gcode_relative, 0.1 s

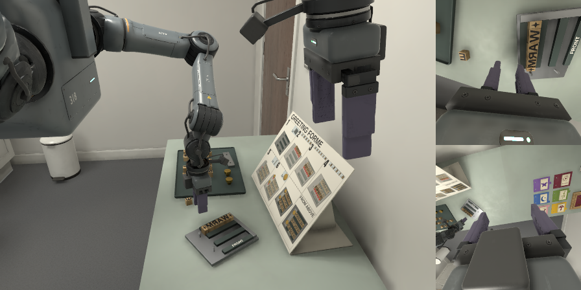R 512 -358 533, 15 -1 -99, -1 -100 1, 94. L 327 110 74, 0 0 -100, 29 -96 0, 34. Base. Camera 348 -714 697, 4 89 -45, 100 -6 -2

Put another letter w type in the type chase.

T2 G91 G1 X-0.7 Y27.7 Z0.1 A0.0 B0.0 C-8.1 S34.1
